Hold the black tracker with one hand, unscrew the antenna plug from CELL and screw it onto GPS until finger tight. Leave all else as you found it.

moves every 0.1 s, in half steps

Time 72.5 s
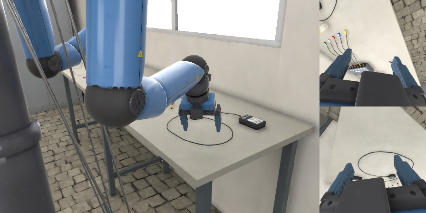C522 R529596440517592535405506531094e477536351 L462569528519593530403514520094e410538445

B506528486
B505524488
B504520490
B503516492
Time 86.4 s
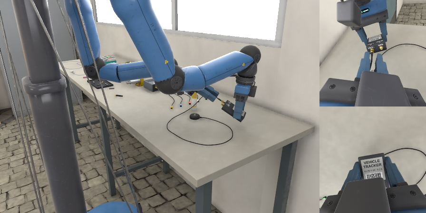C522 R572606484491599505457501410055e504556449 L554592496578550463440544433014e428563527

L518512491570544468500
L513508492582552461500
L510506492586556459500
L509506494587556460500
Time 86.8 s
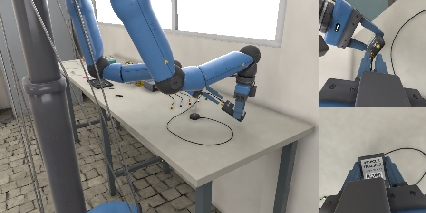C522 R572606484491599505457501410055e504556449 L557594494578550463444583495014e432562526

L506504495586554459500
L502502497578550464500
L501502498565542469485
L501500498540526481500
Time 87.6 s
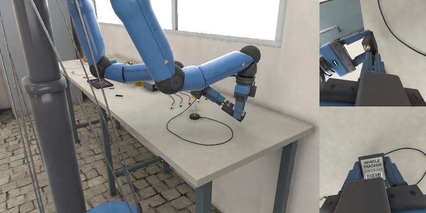C522 R572606484491599505457501410055e504556449 L559595493578550463483575564007e434562526

hold
hold
L497500501464476517500
L497500501426452534500
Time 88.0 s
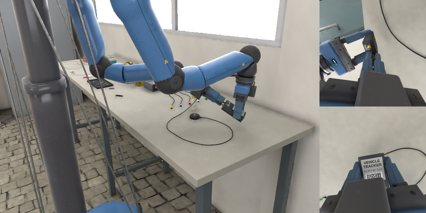C522 R572606484491600505457501410055e504556449 L559595493578550463474580554007e433562526

L497498501414444541500
L497498501414446541500
L497500501414446541500
L497500501414444541500
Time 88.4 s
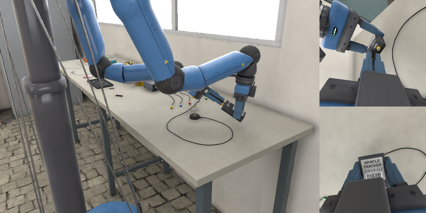C522 R572606484492600505457501410055e504556449 L559595493578550462441578480007e433562526

L497500501414444541500
R498496499502498501500 L496500499414444541500
L496500499414446541500
L496500499414446541500
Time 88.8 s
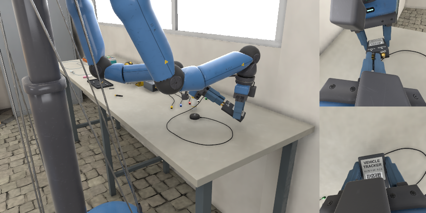C522 R572606484492600505458501409055e504556449 L559595493579550463446525419007e433562526

L497500501414446541500
L497502498414446541500
L497502498414444541500
L496500499413444542500
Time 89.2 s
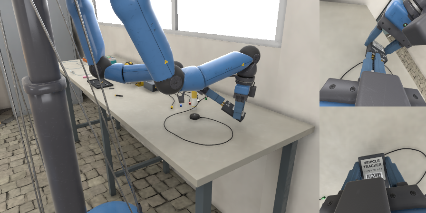C522 R572606484492600505458501409055e504556449 L559595494579550464488455412007e433562526

L496500499414446541500
L497500498413446540500
L496500499413446540500
L494500498414446541500
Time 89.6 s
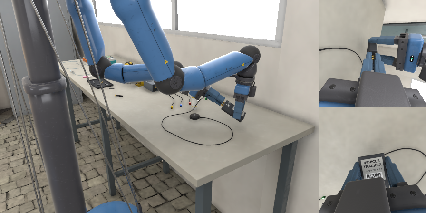C522 R572606484491599505458501409055e504556449 L559595494579550463537415463007e433562526

L494498498414446541500
L494498498419450537500
L494498498450468524500
L494498498482490509500
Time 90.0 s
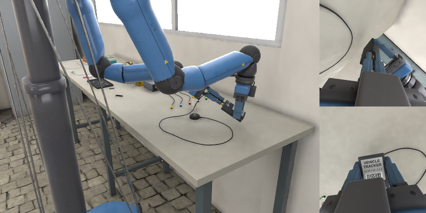C522 R572606484491599505458501409055e504556449 L559595494579550464560423523007e433562526

R501498498
R501498498
hold
L498498499500500500500
hold
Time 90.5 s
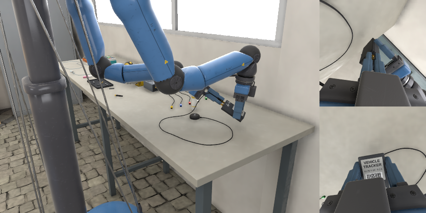C522 R572606484491599505458501409055e504556448 L559595494578550463561425527007e433562526

hold
hold
L498498499500500500500
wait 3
L498498499500500500510
L498498499500500500507
hold
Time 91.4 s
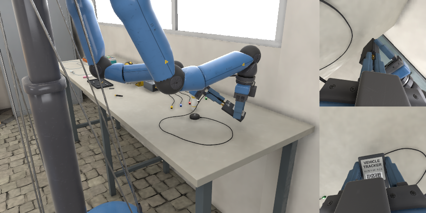C522 R572606484491599506458501409055e504556449 L559595494578550463561426528007e433562526

hold
L496498499504502498500
L496500499529520486500
L496500499560540473500
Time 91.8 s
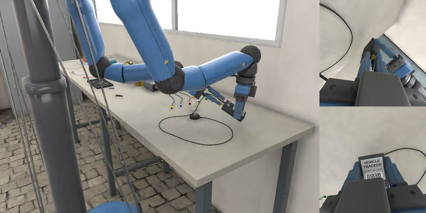C522 R572606484491599506458501409055e504556449 L559595494578550463559421517014e433562526

L497498501577548465500
L498498499583552460500
L499500497586556459500
L501500498587556460500
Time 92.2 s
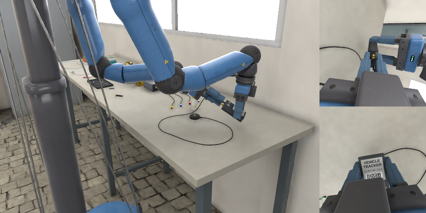C522 R572606484491599506458501409055e504556449 L559595494578550463527419447014e433562526

L500498500586554459500
L498500499586554459500
L498500499587556460500
L498498499587556460500
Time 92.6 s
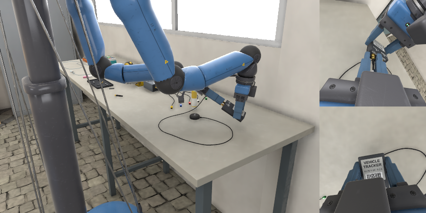C522 R572606484491599505458501409055e504556449 L559595494578550463476469408014e433562526

L498498499586554459500
L498498499586556459500
L497498501586556459500
L497498501586554459500
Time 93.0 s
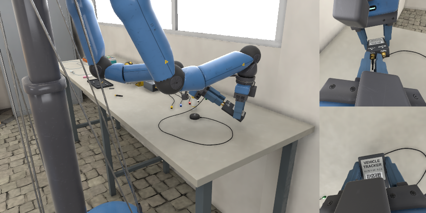C522 R572606484491599506458501409055e504556449 L559595494578550463441539429014e433562526

L498500499586554459500
L498498499587556460500
L498498499587556460500
L498498499586556459500
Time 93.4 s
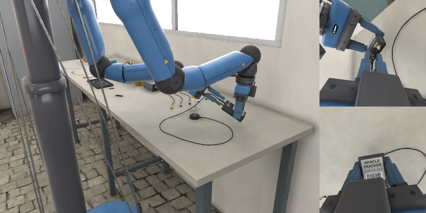C522 R572606484491599506458501409055e504556449 L559595494578550463445583498014e433562526

L498500499586556459500
L498500499586554459500
L498498499565540469500
L498498499529518486500
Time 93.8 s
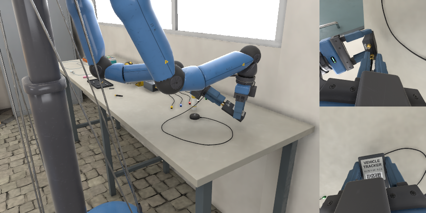C522 R572606484491599506458501409055e504556448 L559595494578550463480576562014e433562526

hold
L498500499500500500486
hold
hold
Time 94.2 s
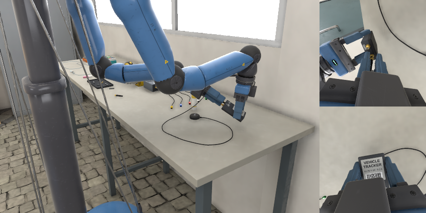C522 R572606484491599506458501409055e504556448 L559595494578550463482575564014e433562526

hold
R498498499500500500500
hold
hold
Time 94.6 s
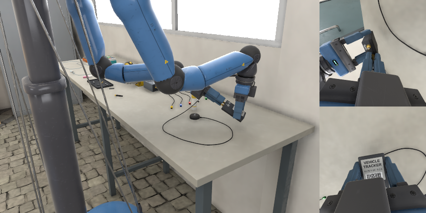C522 R572606484491599505457501410055e504556449 L559595493578550463482575564007e434562526

L497498501464476517500
L497498501426454534500
L497500501415446539500
L497500501414444541500
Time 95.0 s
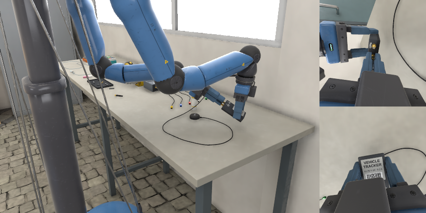C522 R572606484491599505457501410055e504556449 L559595494578550462458586528007e433562526

L496500499414444541500
L496498499414446541500
L497498501414446541500
L497498501414444541500
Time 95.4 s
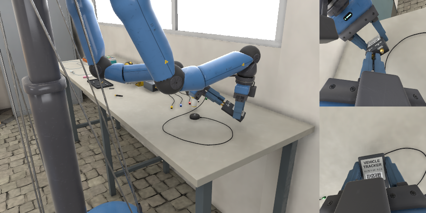C522 R572606484491599505457501410055e504556449 L559595494578550463438563453007e433562526

L497500501414444541500
L497500501414446541500
L497500501414446541500
L496498499414444541500
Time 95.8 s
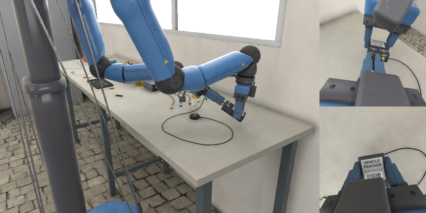C522 R572606484491599505457501410055e504556449 L559595494578550463463489408007e433562526

L496498499414444541500
L497498501413446540500
L497500501413446540500
L497500501414444541500
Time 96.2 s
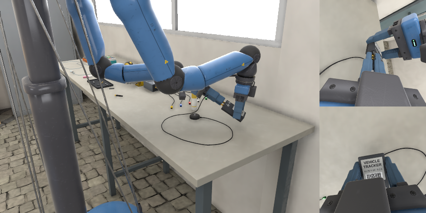C522 R572606484491600505457501410055e504556449 L559595494578550463513428431007e433562526

L496498499414444541500
L496498499414446541500
L494498501414446541500
L494498501419448537500
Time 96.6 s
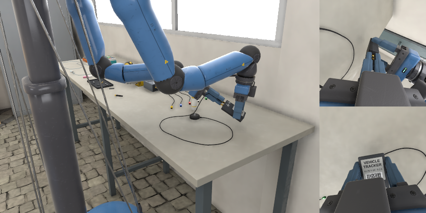C522 R572606484491599505457501410055e504556449 L559595494578550463554416500007e433562526

L494498501451468522500
L494498501483488508500
hold
hold
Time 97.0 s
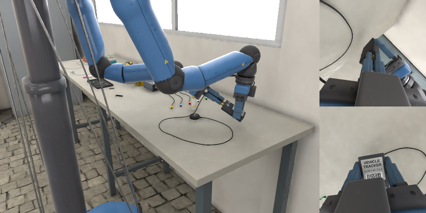C522 R572606484491599505458501409055e504556449 L559595494578550463560425527007e433562526

L498498499500500500500
hold
hold
hold
L498498499500500500500
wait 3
L497498501500500500510
L497498501500500500507
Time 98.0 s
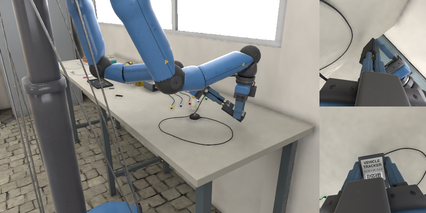C522 R572606484491599505457501410055e504556449 L559595494578550463561426528007e433562526

hold
hold
hold
L497500498522514489500
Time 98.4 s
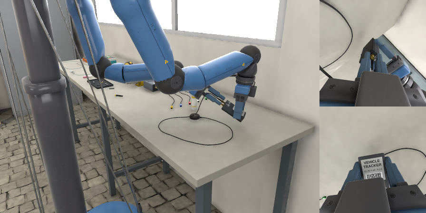C522 R572606484491599505458501409055e504556449 L559595494578550463561426528014e433562526

L496500499553534476500
L496498499573546467500
L497498501581552463500
L498500499585556461500
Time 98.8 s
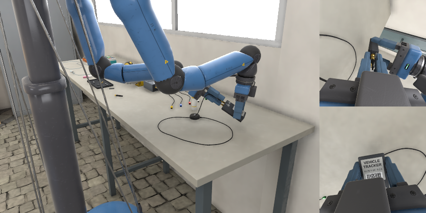C522 R572606484491599505458501409055e504556449 L558595494578550464541414470014e433562526

L501500498586556459500
L501500498586556459500
L498498499586556459500
L498498499586554459500
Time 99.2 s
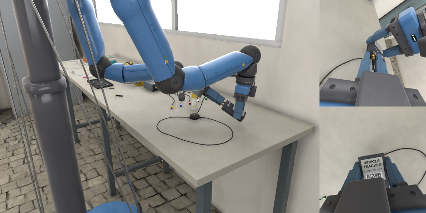C522 R572606484491599505458501409055e504556449 L559595494578550463492448415014e433562526

L498498499586554459500
L497498498587556460500
L498498499589556459500
L498500499586556459500
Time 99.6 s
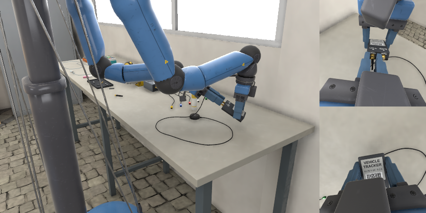C522 R572606484491599505457501409055e504556449 L559595494578550463449517416014e433562526

L498500499586554459500
L497498501586554459500
L497498501586556459500
L498498499586556459500
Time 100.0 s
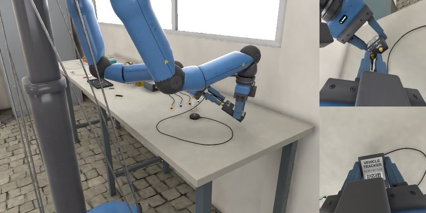C522 R572606484491599505457501409055e504556449 L559595494578550463439574472014e433562526

L498500499586554459500
L498500499587554460500
L498500499587556460500
L498498499572548465500
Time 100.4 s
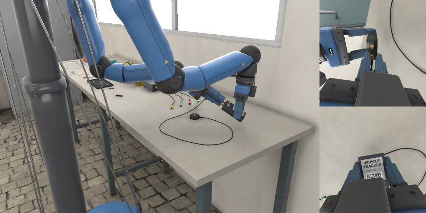C522 R572606484491599505457501409055e504556449 L559595494578551463469582548014e433562526

L498498499540526481500
hold
L498498499
L498500499498498499486
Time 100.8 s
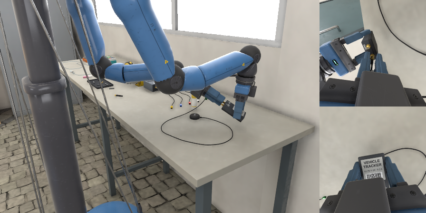C522 R572606484491599505458501409055e504556449 L559595494578551463482575564014e433562526

hold
L496498499500500500500
hold
L497500501
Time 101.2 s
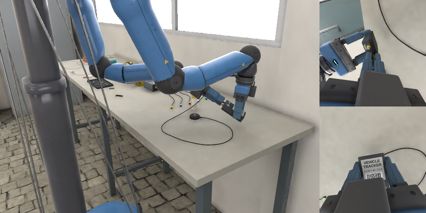C522 R572606484491599505457501410055e504556449 L559595494578550463482575564007e433562526

hold
hold
L497498501495496504500
L497498501464476517500
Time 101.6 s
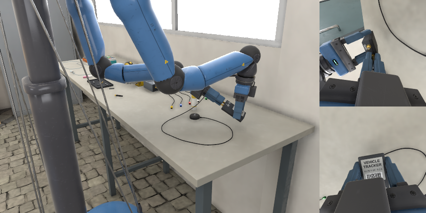C522 R572606484491599505457501410055e504556449 L559595494578550463481576562007e433562526

L497498501433456532500
L497500501417448540500
L497500501413444540500
L497500501413444540500
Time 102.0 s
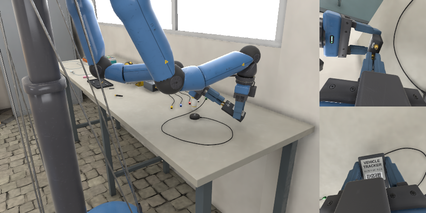C522 R572606484491599505457501410055e504556449 L559595494578550462450586510007e433562526

L497498501413444542500
L497498501413444542500
L497498501414444541500
L497500501414444541500
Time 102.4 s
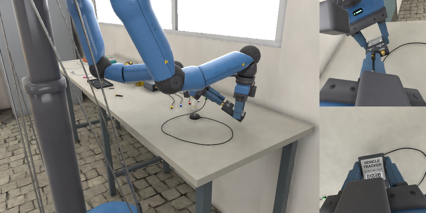C522 R572606484491599505457501410055e504556449 L559595494578550463441542431007e433562526

L497500501413444540500
L496500499413444540500
L496500499414446541500
L497500501414446541500
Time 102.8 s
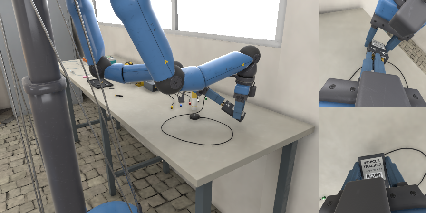C522 R572606484491600505458501409055e504556449 L559595494579550463475472407007e433562526

L497498501411444541500
L497500501413444540500
L496498499414446541500
L496498499414446541500
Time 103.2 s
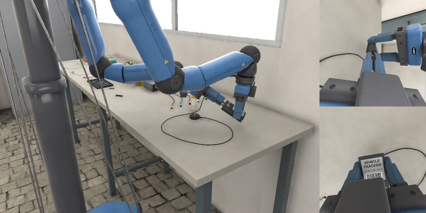C522 R572606484491600505458501409055e504556449 L559595494578550463526420445007e433562526

L496498499413444540500
L494498501413444540500
L493498500419450537500
L494496501451468522500
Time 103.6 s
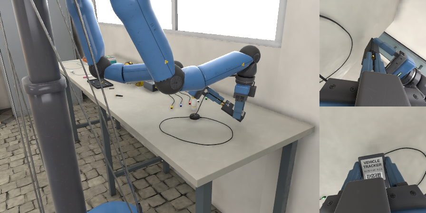C522 R572606484491599505458501409055e504556449 L559595494578550463559421518007e433562526

L494498501484488509500
hold
L496498499500502500500
hold
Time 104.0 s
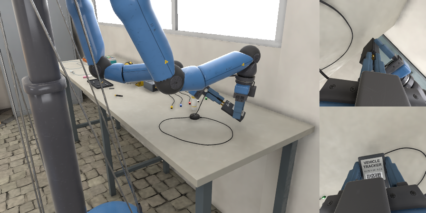C522 R572606484491599505458501409055e504556449 L559595494578550463561425527007e433562526

hold
L498498499500500500500
hold
hold
hold
L498498499500500500500
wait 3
L498498499500500500510
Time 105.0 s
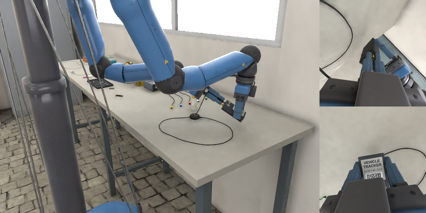C522 R572606484491599505458501409055e504556449 L559595494578550463561426527007e433562526

L497498501500500500507
hold
hold
hold
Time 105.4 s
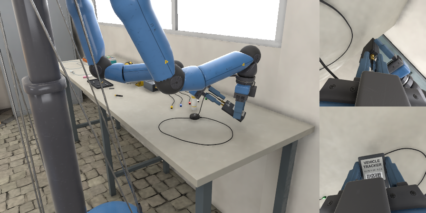C522 R572606484491599505458501409055e504556449 L559595494578550463561426527014e433562526

L497500498525516488500
L496500499561538471500
L496498499581552463500
L498498499586556459500
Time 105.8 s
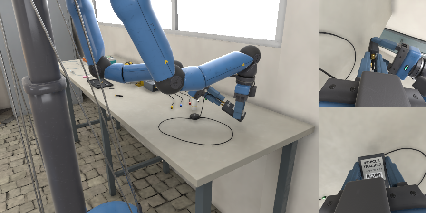C522 R572606484491599505458501409055e504556449 L558595494578550463543414474014e433562526

L500498500586556459500
L500500500586554459500
L499500497586554459500
L499500497587556460500
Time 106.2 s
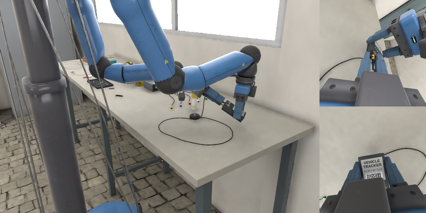C522 R572606484491599505458501409055e504556449 L559595494578550463496445416014e433562526

L498498499587556460500
L497498501586556459500
L497498501586556459500
L498498499586554459500
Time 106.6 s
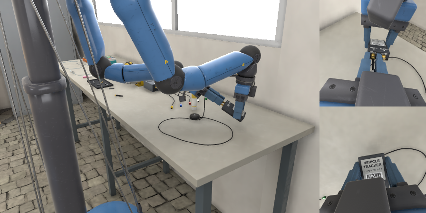C522 R572606484491599505458501409055e504556449 L559595494578550463455504411014e433562526

L498498499586554459500
L498500499586556459500
L498500499587556460500
L498498499587554460500
